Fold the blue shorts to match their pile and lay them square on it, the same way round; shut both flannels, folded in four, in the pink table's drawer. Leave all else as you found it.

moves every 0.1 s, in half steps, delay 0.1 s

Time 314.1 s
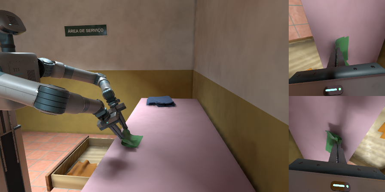C513 R461623508545583533411546507003e414536408 L464623540544588481589454493004e399546628

R450532503 L450530505
R452530503 L452530503
R456528503e494524503 L456526505500500502500
R464522502500500502500 L464520504
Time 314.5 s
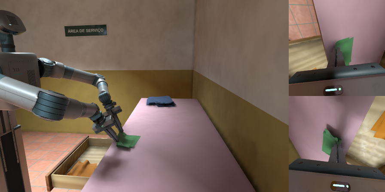C513 R454629509544584533411544507003e413542408 L456629541543588480589455493004e396548630

R472514501 L472516503
R482510500 L482510500
hold
hold
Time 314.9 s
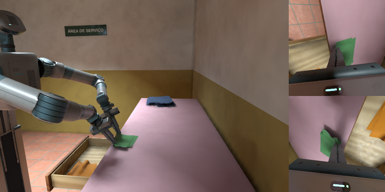C513 R450632509543584533410544507003e412544408 L452632541542588480589456493004e394550631

hold
hold
R490498499 L490498501
R480498500 L482498502502500502500
R468498503 L470498505
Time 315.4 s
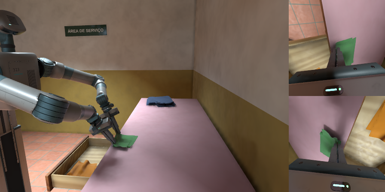C513 R449632509543584533410544507003e412545408 L451632541542589480590456493004e394550631

R460498504500500502500 L460498506
R454498505 L454498507500500502500
R452498507500500504500 L452498507500500504500
R452498507 L452498507
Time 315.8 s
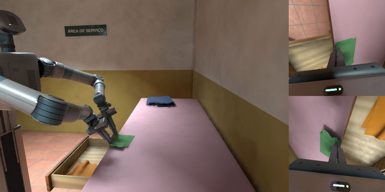C513 R443632510542584533410543507003e411546408 L445632542541589481590457493004e392551633

R452500507500502504500e501506506 L454500507502500504500
R454506507500502504500 L454506507502500504500
R456512507500502504500 L457512509502502504500
R460522506 L461520508500502504500
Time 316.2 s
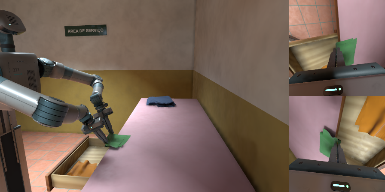C513 R435632512541585533409541507003e411548409 L438633544539590482591459493004e389551635

R464528506500500504500 L467526508500502504500
R466532506500500504500 L468532505e492508503
R468534503 L468532505500500504500
R466532504500502504500 L468532505500500504500
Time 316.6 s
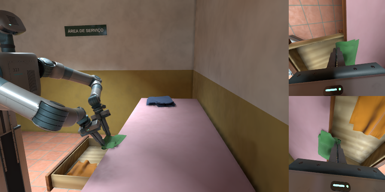C513 R430637513539586533408539508003e410553410 L432637545537591481592461492004e387552636

R464530504500502504500 L466530506500500504500
R462528504501502506500 L464528506500502504500
R460526504 L460526504501502506500
R458524504501500506500e493520509 L460524504501502506500
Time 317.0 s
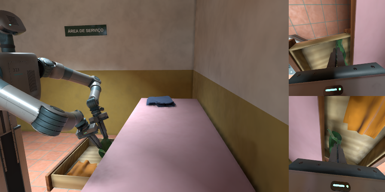C513 R424643514537587533407536509003e408558411 L427642546534592481593464492004e385554637

R458522504501500506500e493518509 L458524504501500506500
R458522503501502506500e493518507 L458522504501500506500
R456524503501502506500 L458522504501500506500
R456522503501502506500 L458520504503502508500
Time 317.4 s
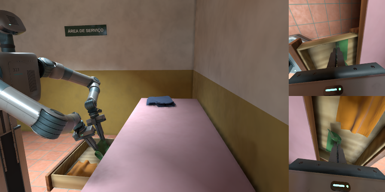C513 R418647515534588533406533509003e407562413 L421647547531593481594467491004e383556638

R456522503501500508500 L458520504503502508500
R456520503501500508500 L458520504501502508500
R458520503501500508500 L456520505501500508500
R456520503501500508500 L454520505501500508500
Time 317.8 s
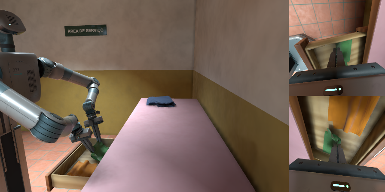C513 R411650516530589533405529510003e405566413 L414650548527595482595471490004e381557638

R456522503501502506500 L456520505501500508500
R456522503501502506500 L456522505501500508500
R458524503501500508500e491518507 L458524504501500508500
R460522502501500508500 L460522504503500508500
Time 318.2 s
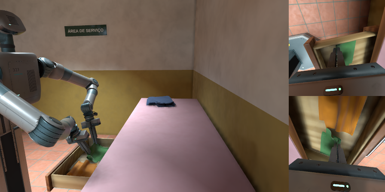C513 R404654517527590534404525510003e402570414 L407654549522596482597476490004e379559639

R464520502501500508500 L464520504
R470518501501500506500 L470518501501500506500
R478514500500500504500 L476514501500500504500
R486508500
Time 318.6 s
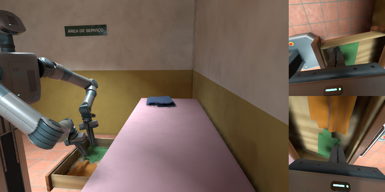C513 R398658517523591534403521510003e401573415 L402658549519597482597479490004e377561639

R492502499500500502500
hold
hold
hold
R500498498500500500511 L498498500500500500510
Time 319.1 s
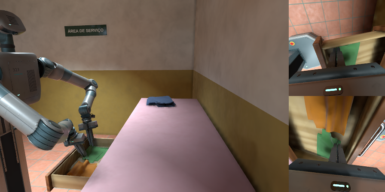C513 R397659517522591534403520510003e400574415 L401659549518597482597480490004e377561639

hold
hold
hold
hold
hold
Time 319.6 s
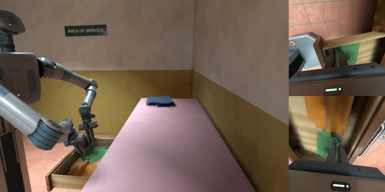C513 R397659517522591534403520510014e400574415 L401659550518597482597480490014e377561639

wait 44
R498496498500500500506 L498496498500500500506
R496492496 L496492498e508492499
R495482492 L496480500
R493468487 L494466501
R492450481 L496448502502500502500
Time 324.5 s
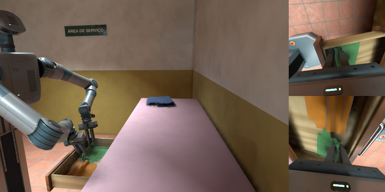C513 R397658517522591534403520510020e401573415 L400658550518597482597480490020e377560639

R493432473500500504500e519454472 L496430502501502506500
R497420468501500508500e524440465 L502418504501502508500
R502412464501502510500e528428461 L506414503501502512500
R503416455501502512500 L511418505501502512500
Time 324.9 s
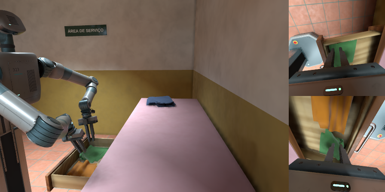C513 R396648513521592534402518510020e403567410 L400648550516597482598482490020e378555641

R506424443499502512500 L515426506501502512500
R507436431497500510509 L515438510499502510509
R508446421497500508500 L515448510
R509456415497500506500e489436419 L515456512498500504500
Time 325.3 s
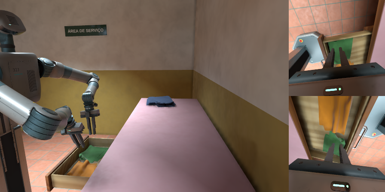C513 R398635505515593534401512511022e406556401 L403636552509598483599489488021e380547643

R510462408496500504500e483436415 L513462513498500504500
R508468407496500504500e477438416 L513468513498500504500
R508474405496500504500e469444415 L513472513498500504500
R508478405496500504500e463446414 L514476515498500504500
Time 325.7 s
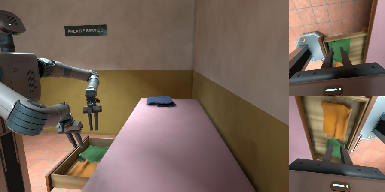C513 R400629491512594532401509511029e403546387 L405629554506598482599491488029e379542645

R508480403e454450412 L512480515
R508484403496500504500e451454417 L512484515498500504500
R508488403e447454417 L509486513
R508492405496500504500e448456427 L509490513
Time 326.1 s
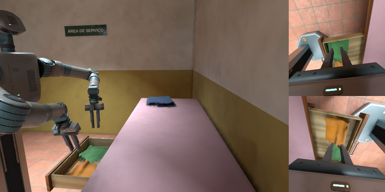C513 R401626475510595531401507511029e396538373 L408626556504598481599493488029e378538647

R508492411e449458435 L509492513500500502500
R506494423 L507496513
R504496439498500502500 L505496510500500502500
R501498458 L503498506
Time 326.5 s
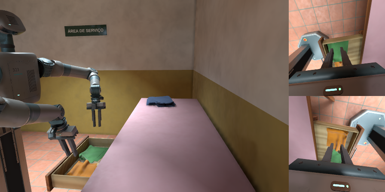C513 R403624460509595530401506511029e387531361 L409625559503598480599495488029e377537648

R501498476
hold
hold
L498498500
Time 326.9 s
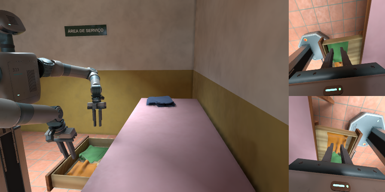C513 R403624455508595529401505511029e384529358 L410625560502598480599495488029e377536648

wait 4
L498500500
hold
hold
R495498494 L496502484500500498500
R493496489 L492504465502500496500
R490494481 L485508439505500493500
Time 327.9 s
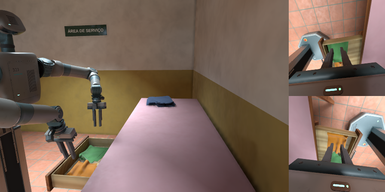C513 R403624455508595529401505511029e384529357 L410625559502598480599495489029e377537648

R487494475 L481512422507498491500e568546442
R487492473 L476514410507498491500e579552427
R487492471 L472516406509498491500
R485490469 L466516407509498491500
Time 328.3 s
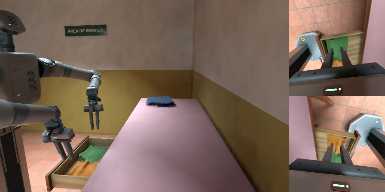C513 R402623451508595529401505511029e380528354 L408627548506598484599492489029e386543641

R485490469 L462518410509498489500
R485490469 L460518412507498489500
R485490469 L457518414507500489500
R485490469 L455516414507500491500
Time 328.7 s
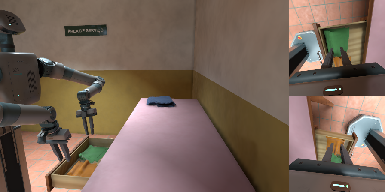C513 R400622446508595529401505511029e375527350 L402630533512599489599487489029e398555625

R485490469e472484479 L451516417507500493500e545570380
R485492469 L445516419505498493500e535568380
R485492471 L440516424505498493500
R485492471 L434516429505498493500
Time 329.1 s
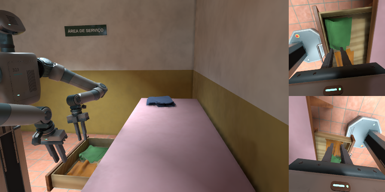C513 R397621441508595529401505511029e370524346 L395633519516598493598483489029e406567606

R485490471 L429518435505500493500e515556376
R485490469 L422520444505500493500e521536377
R485490469 L417522457503500494500e525518379
R485490471 L410524469e524508385
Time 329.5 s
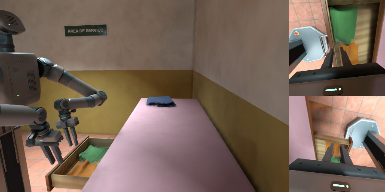C513 R395620436508595529401505511029e364523343 L383636508520598496597480489029e408577586

R485490475 L411528481e519502397
R488492479 L429544496e510502428
R490492481 L452564507e497508472
R493494487 L480576518
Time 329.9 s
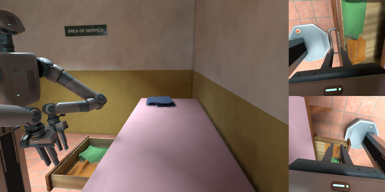C513 R393618431508595529401505511029e358521340 L370641503522597497597478489029e411579568

L495576525500500502500
R496498498 L501562526
L503548524
L501528514
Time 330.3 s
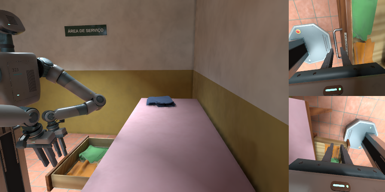C513 R392618429508595529401505511029e355521339 L367653507522598497597478489029e409581571

L501514508
hold
hold
hold
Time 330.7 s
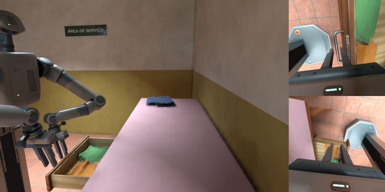C513 R392618429508595529401505511029e355521338 L368657508521598497597478489029e408582574

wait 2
R498498504
L498498504
hold
R498498504
hold
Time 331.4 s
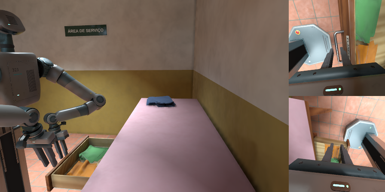C513 R392618429508595529401505511029e355521339 L368657509521598497597478489029e408582574

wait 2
L500500500
L500504500
L502508500
L502512502
L502514502
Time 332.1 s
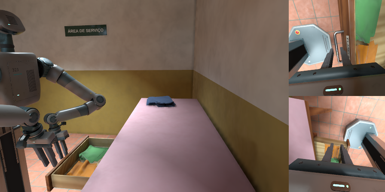C513 R392618430508595529401505511029e355521339 L368658508521598497597478489029e408582574

L500514502
L500514502
L500514502
L502514502
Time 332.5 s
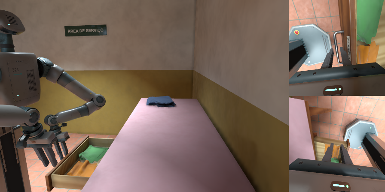C513 R392618430508595529401505511029e355521339 L369660508521598497597478489029e408582575

L502514502
L502514502
L502514502
L502512500
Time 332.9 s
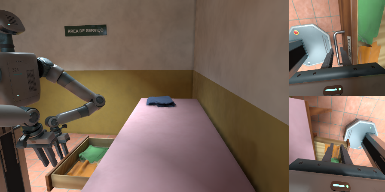C513 R392618430508595529401505511029e355521339 L369663508521598497597478489029e407583575

L502512500
L502510502
L500508502
hold
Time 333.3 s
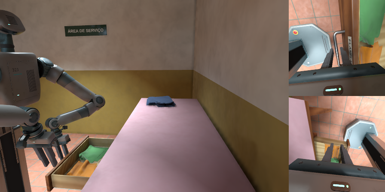C513 R392618430508595529401505511029e355521339 L370665508521598497597478489029e407583575

hold
hold
L498498502500500500471
hold
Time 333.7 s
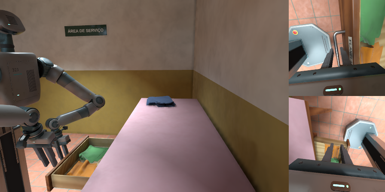C513 R392618430508595529401505511029e355521339 L370666508521598497597478489029e406583576

hold
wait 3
L508498499e510490495
L522498498500500498500e514484497
L540498496500500496500e518476500
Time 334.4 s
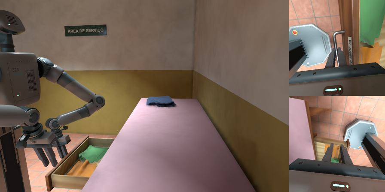C513 R392618430508595529401505511029e355521339 L370666508522598497597478489012e407583575

R500498502 L562498493499500494500e523470504
L578498492499500492500
L582498493499500490500
L582498493499500490500
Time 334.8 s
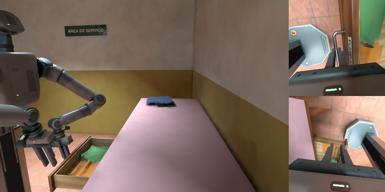C513 R392618430508595529401505511029e355521339 L375666508522598497597478489012e409580576

L580498493499500490500
L582498493499500490500
L582498493499500490500
L582498493499500488500e520468500
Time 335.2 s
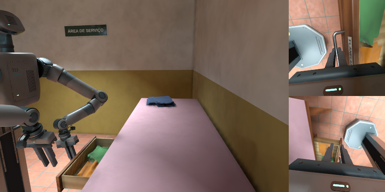C513 R392618430508595529401505511029e355521339 L386665506524597497596476489012e412575577

L584498493
L582498493499500490500
L582498495499500490500
L580498495499500488500
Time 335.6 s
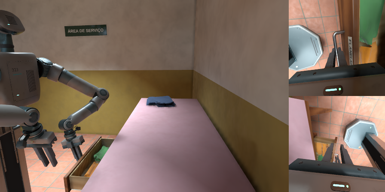C513 R392618430508595529401505511029e356521339 L397665505527596497596473489012e415571578

L582498495
L582498495501500490500
L584498495501500490500
L582498495e514476497
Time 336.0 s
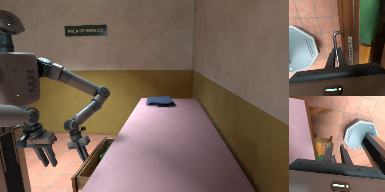C513 R392618430508595529401505511029e356521339 L407665504530595496595470489012e417567578

L580498495499500492500e514474497
L580500497e514474497
L580500497
L576500498
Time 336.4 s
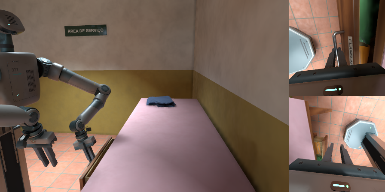C513 R392618430508595529401505511029e356521339 L418665503532595496594468489012e419564577

L572500498
L560500500
L550500501
hold
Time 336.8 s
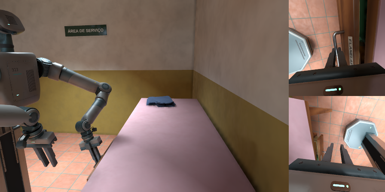C513 R392618430508595529401505511029e356521339 L427665501532595496594468489012e421561577

hold
hold
hold
L521500506
L525500505
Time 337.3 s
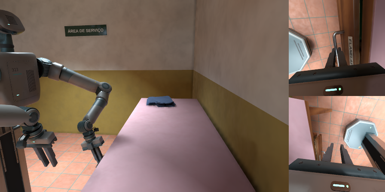C513 R392618430508595529401505511029e356521339 L429665501532595496594467489012e421560577

L529500505
L531500505
L531500505
L531498505
